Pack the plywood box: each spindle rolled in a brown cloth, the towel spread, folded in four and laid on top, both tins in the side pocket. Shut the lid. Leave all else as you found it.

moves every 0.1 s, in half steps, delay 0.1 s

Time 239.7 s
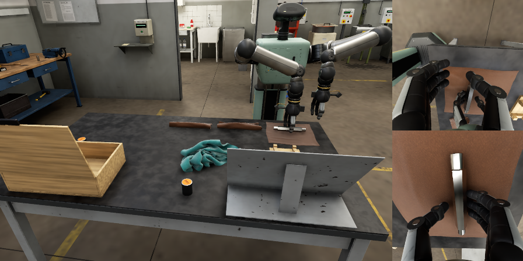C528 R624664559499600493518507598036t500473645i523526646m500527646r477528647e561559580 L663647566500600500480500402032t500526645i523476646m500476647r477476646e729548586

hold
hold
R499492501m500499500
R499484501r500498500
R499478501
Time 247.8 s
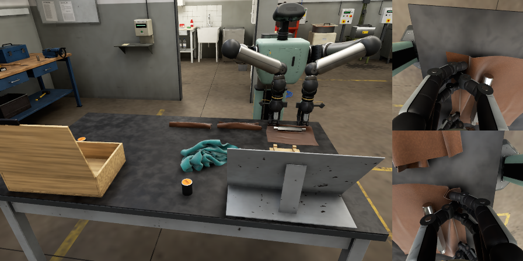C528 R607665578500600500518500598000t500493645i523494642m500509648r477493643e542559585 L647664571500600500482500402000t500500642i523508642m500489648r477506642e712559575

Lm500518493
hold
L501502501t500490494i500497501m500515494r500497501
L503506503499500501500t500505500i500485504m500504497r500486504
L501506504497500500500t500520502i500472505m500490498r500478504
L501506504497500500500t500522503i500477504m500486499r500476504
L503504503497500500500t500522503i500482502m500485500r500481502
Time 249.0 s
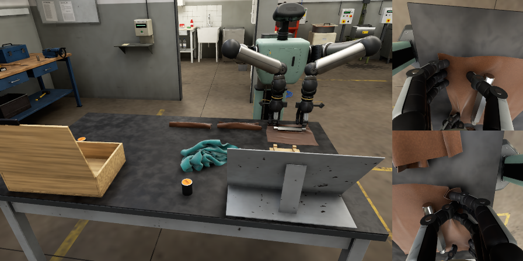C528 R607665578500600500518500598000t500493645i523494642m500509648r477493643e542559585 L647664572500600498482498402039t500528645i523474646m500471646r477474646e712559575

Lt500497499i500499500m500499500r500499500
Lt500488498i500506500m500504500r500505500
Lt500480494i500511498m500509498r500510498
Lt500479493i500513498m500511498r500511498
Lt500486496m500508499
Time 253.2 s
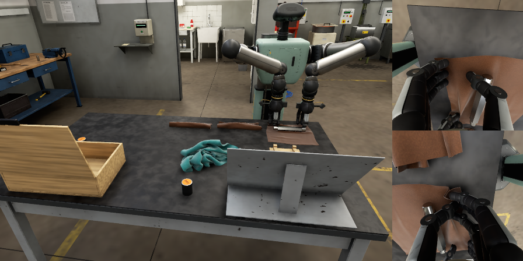C528 R607665578500600500518500598000t500494645i523494642m500510648r477491642e542559585 L647664571501600502482502402034t500526645i523475647m500474646r477475646e712559575

Lt500504501
L500506503
hold
Lt500505501
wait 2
Lt500499500i500503499m500502500r500502500
L500504500499500501500t500496500i500506499m500505500r500504500
Li500506500r500504500
L499504501499498501500t500496500m500505500r500504500
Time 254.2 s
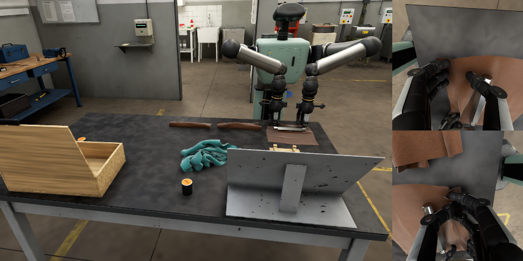C528 R607665578500600500518500598000t500494645i523494642m500510648r477491642e542559585 L647665570500600501482501402028t500524644i523479646m500478646r477477646e713559575

L499504501t500496500i500504500m500505500r500504500
Lt500496500i500505500r500504500
L500506500t500496500m500504500r500504500
Li500504500m500504500r500504500
L501504501t500497500i500504500m500504500r500504500
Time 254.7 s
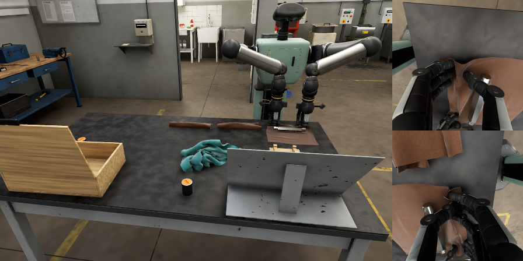C528 R607665578500600500518500598000t500494645i523494642m500510648r477491642e542559585 L646665570499600500482500402017t500519644i523485646m500484646r477483646e713560575

L501504501t500497501i500504501m500504501r500504501
L500504500t500497501i500504501m500504501r500504501
L500506500t500497500i500504500m500504500r500504500
L500506500t500496500i500505500m500505500r500505500
Lt500495500i500505500m500505500r500505500
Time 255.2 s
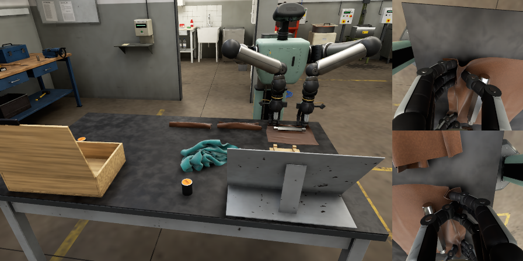C528 R607665578500600500518500598000t500494645i523494642m500510648r477491642e542559585 L646664569499600500482500402008t500515645i523491646m500490646r477489646e713560575

Lm500505500r500505500
Lt500496500i500504500m500505500r500505500
L501504504t500495500i500504500m500505500r500505500
Lt500498500i500504500m500505500r500505500
Lt500500499i500504500m500506500r500505500
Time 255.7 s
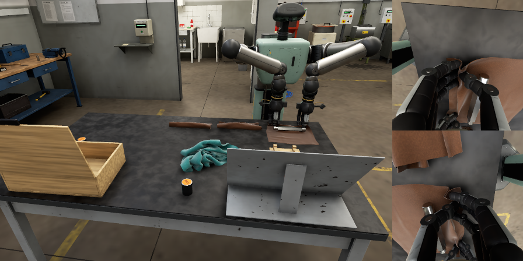C528 R607665578500600500518500598000t500494645i523494642m500510648r477491642e542559585 L646664569499600500482500402001t500512645i523497646m500494647r477495647e713559575

Lt500497499i500501500m500503499r500501500
Lt500488495i500504498m500506497r500504498
L501506501t500480491i500507496m500509495r500507496
Lt500477489i500509495m500512494r500509495
hold
Li500503498
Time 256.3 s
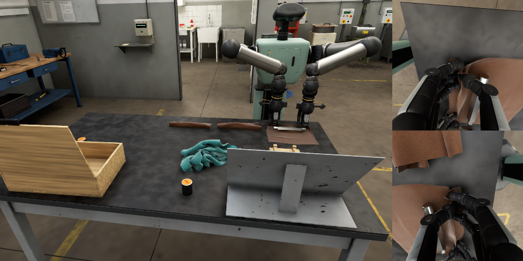C528 R607665578500600500518500598000t500494645i523494642m500510648r477491642e542559585 L646664569499600500482500402000t500510645i523506643m500493647r477504643e713559575

hold
hold
R499498501 L503500503501500499500
R499494499 L501496501
R500488494503500500500 L500490497501502499500
R499482490 L502484493
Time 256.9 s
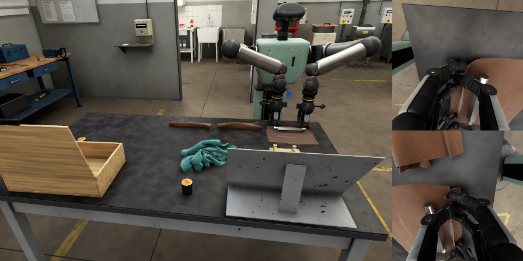C528 R607663578500600501518499598000t500495645i523494642m500511648r477491642e542559585 L646664568500600501482501402000t500508644i523507641m500491648r477505642e712559575

R499478487503500500500 L500480489501500499500m500517493
R498478486503500500500 L499480487504500499500
R496480481504500499500 L499482484504500499500
R496482479506500497500 L498484483504500499500
R495486477507500499500 L498486483507500499500
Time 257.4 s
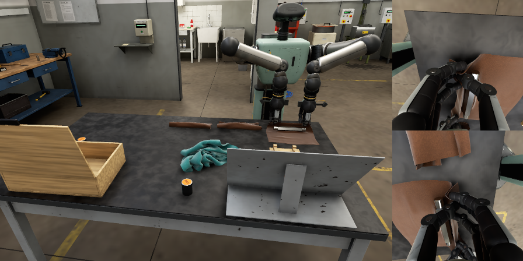C528 R606658573501600505518495598000t500495645i523494642m500511649r477491642e541556587 L646659564501600505482505402000t500507644i523507641m500491648r477505643e711557576

R495488477507500499500 L496488481507500499500
R495492474507500499500 L498490480507500499500
R495494474507500499500 L496494479507500499500i500501500
R495496474507500499500 L496496479507500499500
R494498473507500499500 L496498479507500499500
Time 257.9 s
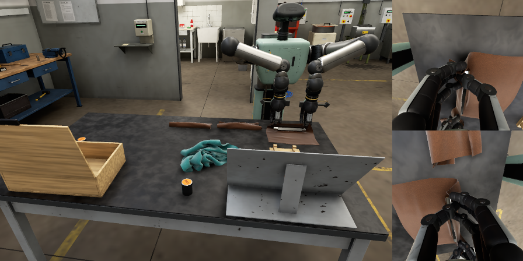C528 R605656566502599512518488598000t500495645i523494642m500511649r477492642e541557586 L645657559502599512481512403000t500507644i523508642m500490648r477505643e708556575

R494502473510500499500 L495500477509500497500
R494504473510500499500 L495502477509500497500
R494504473507500499500 L497502476509500497500
R495504474507500499500 L498504477507500499500
R497504476507500499500 L495504480507500499500
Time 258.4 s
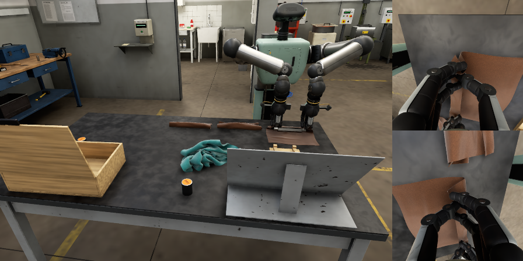C528 R604657558504598521518479596000t500495645i523494642m500511649r477492642e545558584 L644658552504598520481521404000t500507644i523508641m500490648r477506642e701558573

R496504479504500499500 L496504481507500499500
R496504481504500499500 L498502486506500500500t500483490
R498504486504502499500 L498502489503500500500
R499504490 L499502493503498500500
R499502496501500501500 L500502494501500499500
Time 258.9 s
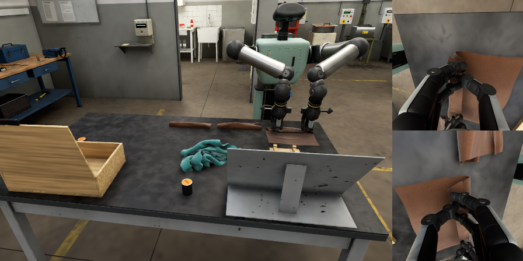C528 R603659553505597525518475595000t500495645i523494642m500511649r477492643e548560583 L643659548505597525482526405000t500506643i523508641m500490648r477506642e695560572

R499500499 L500500500501500499500
R499498501500500500500
hold
hold
hold
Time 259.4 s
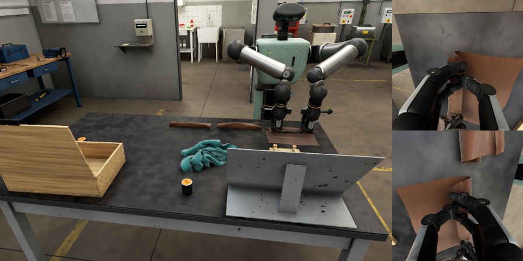C528 R603659553505597525518474595000t500495645i523494642m500511649r477492642e549560582 L643659547505596526482527405000t500506643i523508641m500489649r477506642e694560572

hold
R501500501
hold
L501500501
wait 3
R500498497t500516490i500502501m500483493r500501500 L499498496t500487492i500497501m500516493r500499500
R499498493t500502496i500513504m500495496r500513503 L499498490497500500500t500500498i500486504m500505497r500487504
R496496487496500501500t500485500i500518504m500508498r500523504 L499496487496500501500t500514501i500476505m500492498r500475505
R496494484493500501500t500479501i500522503m500512498r500527503 L498494486496500501500t500520502i500473504m500487498r500478503
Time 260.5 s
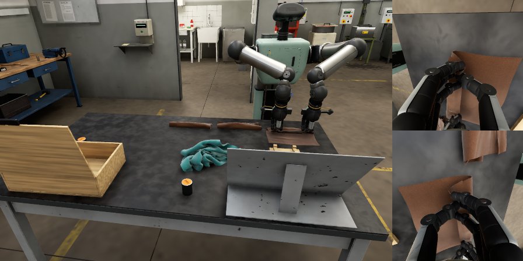C528 R602659551504597524518475595000t500494643i523503645m500512647r477502645e550560582 L643659545505597525482525405001t500507642i523497645m500489647r477496645e693560572

R499492487493500501500t500477502i500519502m500514499r500521502e507488502 L496492487493500501500t500521503i500479502m500485499r500481502
R499490490493500501500t500487501i500514501m500509500r500513501 L498490489490500501500t500512502m500491500
R499488493491500503500m500503500 L497488491490500501500
R497486494490500501500t500499500r500503500 L500488494491500503500t500501500r500497500
R499486496490500501500 L500488497491500503500
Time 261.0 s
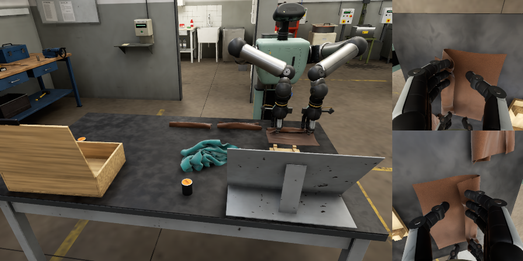C528 R602656547503598517518482597032t500474645i523523646m500524646r477523647e549557583 L642657542504598518482518403031t500525645i523477647m500476646r477478647e695558573

R499486496490500501500 L499486496490500501500
R500486497490500501500 L499486496490500501500
R500486497489500502500 L500486497489500502500
R500486497489500502500 L500486497489500502500
R500486497491500503500 L500486497490500501500
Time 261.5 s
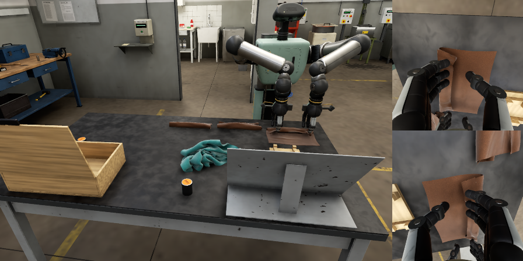C528 R601653545501600508518492598032t500474645i523523646m500524646r477523647e547554585 L642653540502600508481508402031t500525645i523476647m500476646r477477647e699555574

hold
hold
hold
hold
R499502490497500500500 L498500489499500501500e489498500
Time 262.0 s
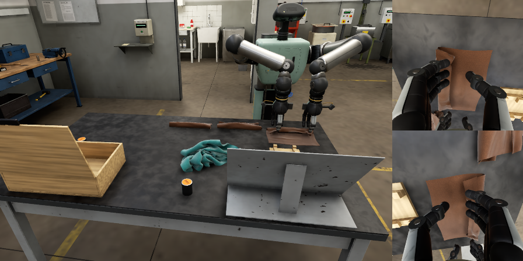C528 R601652545501600506518494598032t500474645i523523646m500524646r477523647e547553585 L642652539502600506482506402031t500525645i523476647m500476646r477477647e699555574

R495506477494500500500 L494504476496500501500
R494508473494500500500 L491506470493500501500
R494510473496500501500 L491510473
R495514474 L495512474496500501500
R496518479 L495516477
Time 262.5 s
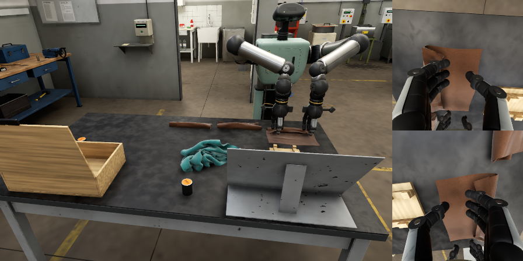C528 R600655538500600503518497598032t500474645i523523646m500524646r477523647e549555584 L640655532501600502482502402031t500525645i523476647m500476646r477477647e695556573

R496520484 L496520481
R498522486497500500500 L495524486
R499524490 L499524490
R500524497 L500524494
R500516500 L500518497
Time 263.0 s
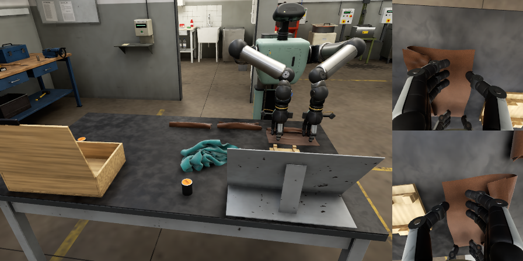C528 R599662534500600502518498598032t500474645i523523646m500524646r477523647e551560582 L639661527501600502482502402031t500525645i523476647m500476646r477477647e692561572

R500510500 L499512501
L500504503
R500502503
hold
R500498503
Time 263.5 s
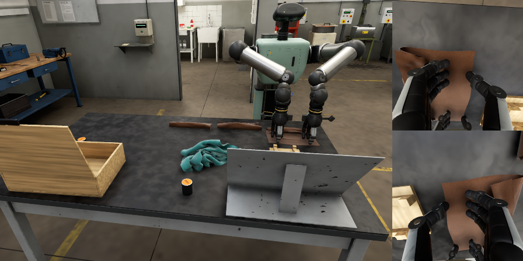C528 R599663534500600502518498598032t500474645i523523646m500524646r477523647e551561582 L639663527501600501481501402031t500525645i523476647m500476646r477477647e692562571

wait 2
R500500503 L501500501
R500506503 L501506501
R500508503 L500508503
R501506501 L500506503
R501504501 L500506503
